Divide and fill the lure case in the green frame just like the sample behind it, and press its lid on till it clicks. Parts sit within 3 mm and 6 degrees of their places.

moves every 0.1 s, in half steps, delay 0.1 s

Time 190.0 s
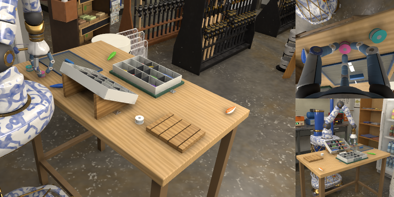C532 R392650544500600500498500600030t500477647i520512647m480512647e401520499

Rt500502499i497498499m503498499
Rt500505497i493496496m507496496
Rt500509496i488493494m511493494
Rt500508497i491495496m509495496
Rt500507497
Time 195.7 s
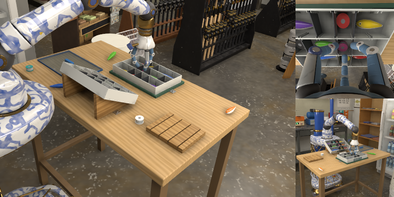C532 R505642556500600500472500596035t500474646i522512647m478512646e453553498

R500496500i502502500
R494480501t500498500i502502500
R484458500i501501500
R454456500
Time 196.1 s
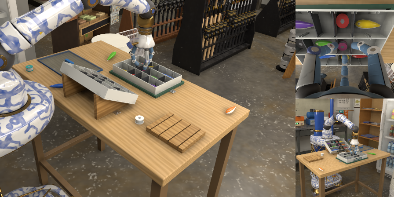C532 R502636556500600501472500596039t500472646i524514647m476513647e451550498

R417472501
R391486501t500501500
R379494500
R377498499
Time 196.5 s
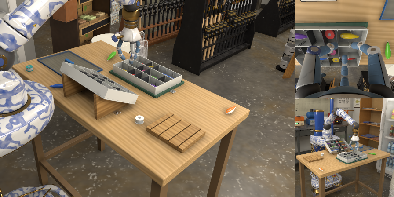C532 R482634556501600501472499596039t500473646i524514647m476513647e441535495

R377500499
R377500499498500502500
R377500499
R377500499
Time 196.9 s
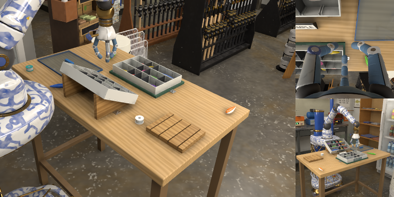C532 R456634556501600500472500596039t500473646i524514647m476513647e429526494

R377500499
R377498499
R377500499
R379500500
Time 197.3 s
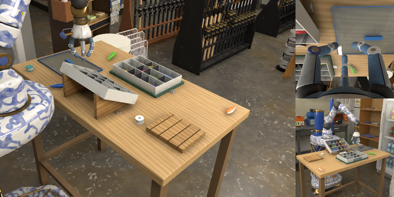C532 R426634556501600500472500596039t500473646i524514647m476513647e417520493

R379500500
R377500499
R377498501
R377500499
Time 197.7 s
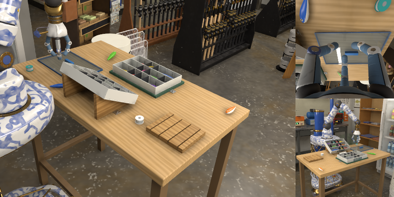C532 R400634557501600500472500596039t500473646i524514647m476513647e406518494

R379500500
R387506499
R399516498
R430528498
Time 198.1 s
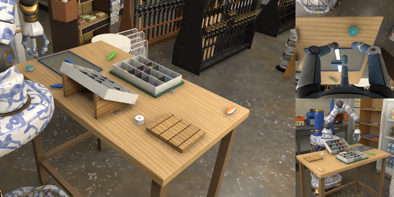C532 R377636556501600500472500596039t500473646i524514647m476513647e397519498

R464536501
R488528500
R498512500
hold
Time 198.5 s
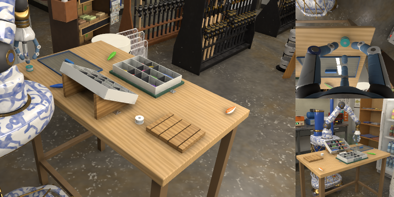C532 R374641556501600500472500596039t500473646i524514647m476513647e395521502

hold
R500514500
R500530500500500502500
R500536502
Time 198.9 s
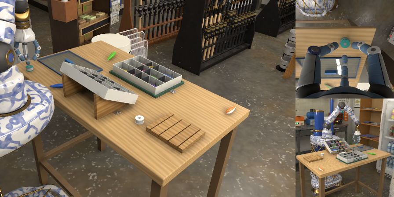C532 R374645556500600500472500596039t500473646i524514647m476513647e395522504

R502532500
R500522500
R500514500
hold
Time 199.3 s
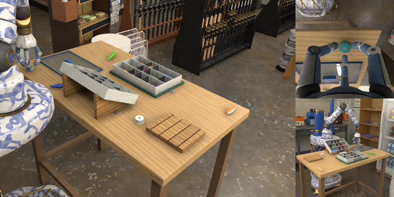C532 R374649557500600500472500596039t500473646i524514647m476513647e395525507

hold
hold
R498500498t500504500i496497500m504498500
hold
Rt500504500i496497500m504498500
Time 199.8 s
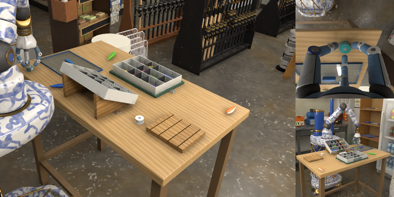C532 R374650556500600500472500596033t500476646i522512647m479512647e395525507

R500500500t500504500i495497500m504498500
Rt500504500m504498500
Rt500501499i498499499m501499499
Rt500504498i494497497m506497497
Rt500507497i490494495m510494495
Rt500509496i488493494m512494494
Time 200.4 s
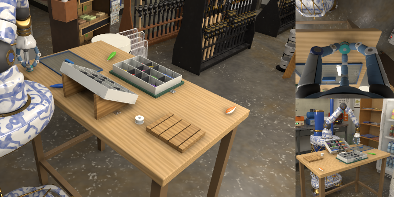C532 R374650556500600500472500596027t500478646i519511646m481510646e395525507

Rm511494495
Rt500508497
R500496500
R500482500
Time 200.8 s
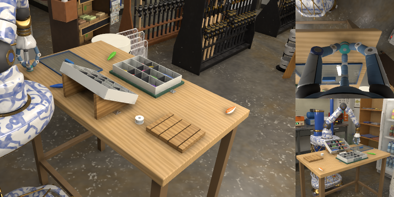C532 R374649556500600500472500596026t500479646i518510646m482510646e395525507

R504464499
R519446497
R541434494
R578440491
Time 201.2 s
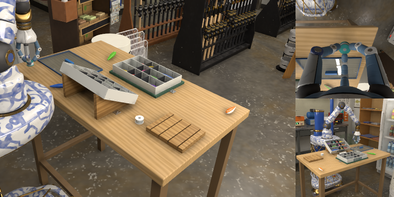C532 R380637555500600501472499596026t500479646i518510646m482510646e397520500

R607456486
R624476483
R630488481
R632496482
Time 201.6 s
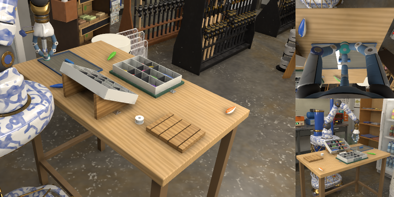C532 R407632552499600500472499596026t500479646i518510646m482510646e406516491

R632498482500500498500
R632500482
R631500484
R632500482
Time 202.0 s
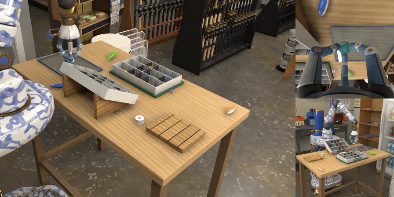C532 R431632548499600501472499596026t500479646i518510646m482510646e416517488

R632500482
R632500482
R632500482
R632500482
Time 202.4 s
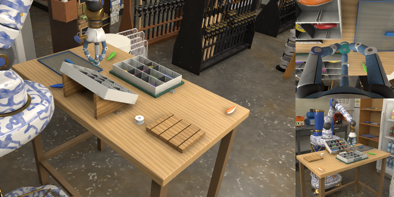C532 R463632544499600500472500596026t500479646i518510646m482510646e428521486

R630500481
R629500483
R627500483
R615500484
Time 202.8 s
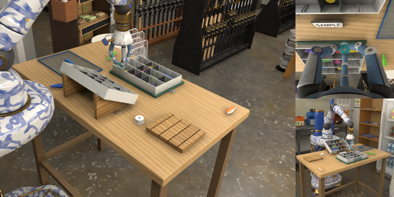C532 R487632540499600500472500596026t500479646i518510646m482510646e441530486

R597504485
R566514491
R539522495
R516516498
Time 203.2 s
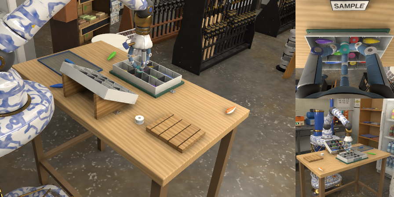C532 R502635538499600500472500596026t500479646i518510646m482510646e450538487

hold
R500500500500500498500
hold
R498502502
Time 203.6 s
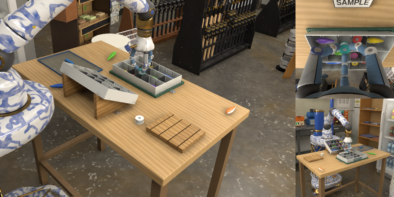C532 R503636538500600500472500596026t500479646i518510646m482510646e450539487

R496508501
R496516501
R498520500
R500520500
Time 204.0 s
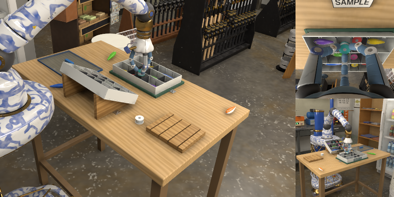C532 R502640538500600500472500596026t500479646i518510646m482510646e450539487

R500516500
R500512500
hold
hold
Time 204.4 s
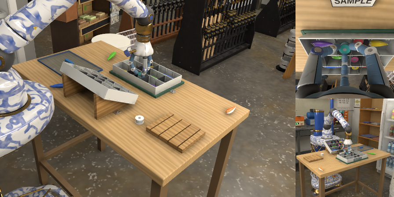C532 R502642538500600500472500596026t500479646i518510646m482510646e451541488

hold
Rt500495500i503501500m497501500
Rt500496499
hold
Rt500498500i502502500m498502500
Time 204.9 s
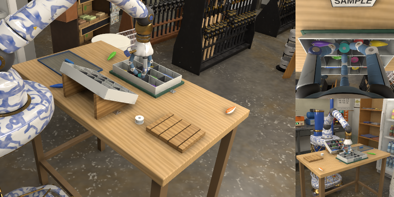C532 R502642538500600500472500596032t500475645i521511646m479511646e451541488

Ri503502500m497502500
Rt500499501i502502500
hold
Rm500501501
hold
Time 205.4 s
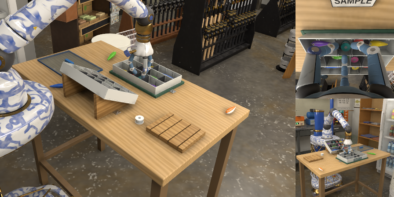C532 R502642538500600500472500596037t500474646i523513646m477513646e451541488

hold
R500486500
R500474500
R500478500
hold
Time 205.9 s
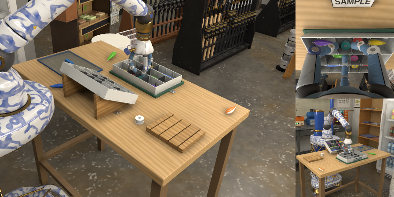C532 R502638538500600500472500596037t500474646i523513646m477513647e450539487

hold
hold
hold
B500498500
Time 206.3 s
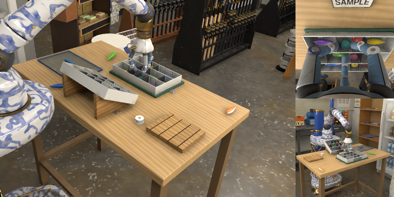C532 R502638538500600500472500596037t500474646i523513646m477513647e450539487

B500492500
B500483500
B500473500
B500465500
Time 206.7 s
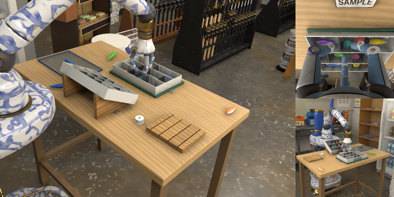C532 R507638534500600500472500596037t500474646i523513646m477513647e455539483

B500458501
B500452501
B500447501
B500443500
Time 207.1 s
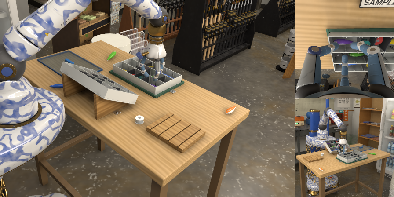C532 R519638522500600500472500596037t500474646i523513646m477513647e469539469

B500441500
B500440500
B500441501
B500443501
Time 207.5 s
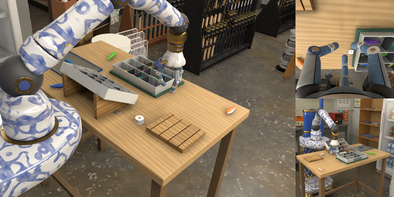C532 R537638505500600500472500596037t500474646i523513646m477513647e487539451

B500446501
B499451500
B499457500
B500464500
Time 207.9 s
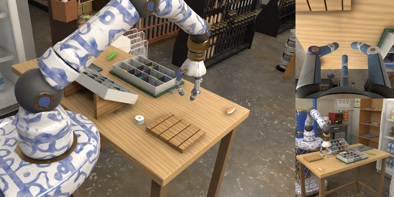C532 R554638488500600500472500596037t500474646i523513646m477513647e502539437

B500472500
B500481500
B500491500
hold
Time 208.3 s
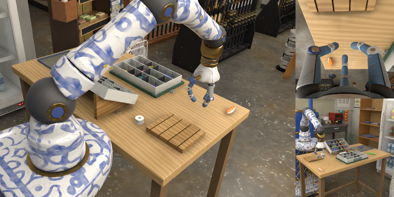C532 R561638482500600500472500596037t500474646i523513646m477513647e509539431

hold
hold
hold
R525500509500490498500t500497501i502502501m497501500
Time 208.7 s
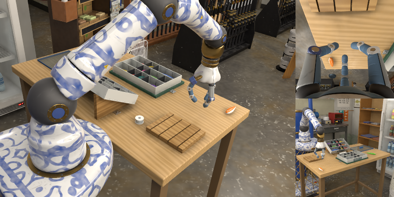C532 R561638482500600500472500596037t500474646i523513646m477513647e508539431

R552500519503478496500
R577502525505462495500t500497500i502501500
R591500529505450493500
R592502533505448491500
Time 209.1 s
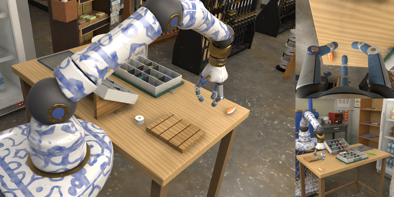C532 R573638486502600502453499588042t500471647i525515647m475514647e516551433

R587508530505452491500
R560520520503466492500
R533530511503482496500
R513522506
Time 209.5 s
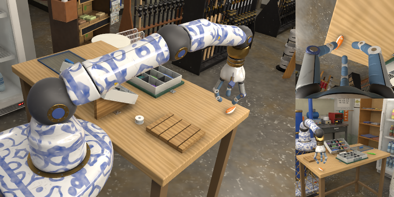C532 R588642491505600506428499570043t500470646i525515646m474514647e521570438

R504508503500498498500
hold
R500498500
B500499500
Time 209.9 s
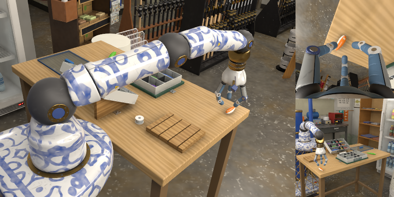C532 R589643492506600506428500569043t500470646i525515646m474514647e521571439

B500492500
B500479500
B499465500
B499458500
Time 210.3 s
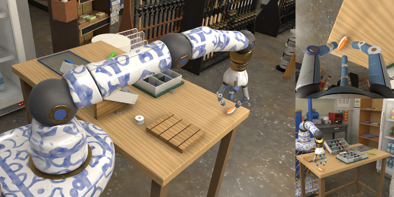C532 R593643488506600506428500569043t500470646i525515646m474514647e527571433

B499459501
B499466501
B499479500
hold
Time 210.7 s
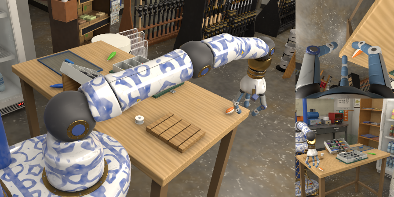C532 R605643475506600506428500569043t500470646i525515646m474514647e537571423

hold
hold
hold
hold
